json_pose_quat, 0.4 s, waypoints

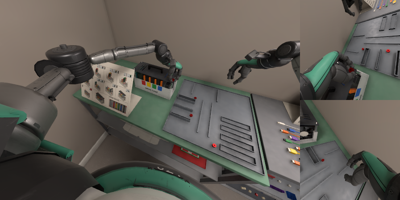R 610 -274 235, 0 -1 -100, 96 27 -1, 28, tips 15 25 124, 24 68 125, 7 68 125, -10 40 66, -21 39 60. L 592 28 184, 0 1 -100, -62 78 1, 10, tips 16 -33 124, 24 -58 125, 7 -59 125, -10 -40 59, -21 -40 54. Base. Head 17 49. Camera 87 23 570, 61 19 -77, 28 -96 -1
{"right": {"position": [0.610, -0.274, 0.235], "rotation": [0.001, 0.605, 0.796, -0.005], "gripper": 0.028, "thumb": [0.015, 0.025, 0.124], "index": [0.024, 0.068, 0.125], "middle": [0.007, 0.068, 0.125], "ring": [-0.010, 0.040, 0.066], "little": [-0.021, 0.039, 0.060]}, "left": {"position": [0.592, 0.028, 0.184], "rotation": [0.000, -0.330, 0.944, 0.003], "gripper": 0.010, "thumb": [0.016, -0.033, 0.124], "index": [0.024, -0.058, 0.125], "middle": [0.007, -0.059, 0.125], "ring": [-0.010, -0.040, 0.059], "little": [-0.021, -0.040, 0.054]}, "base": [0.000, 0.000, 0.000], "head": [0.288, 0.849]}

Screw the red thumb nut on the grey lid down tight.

{"right": {"position": [0.609, -0.274, 0.236], "index": [0.024, 0.067, 0.125], "middle": [0.007, 0.068, 0.126], "little": [-0.021, 0.039, 0.059]}, "left": {"position": [0.592, 0.028, 0.185], "rotation": [0.001, -0.045, 0.999, 0.002], "gripper": 0.000, "thumb": [0.016, -0.037, 0.123], "index": [0.023, -0.056, 0.125], "middle": [0.006, -0.056, 0.124], "ring": [-0.010, -0.041, 0.057], "little": [-0.021, -0.040, 0.053]}, "head": [0.287, 0.847]}
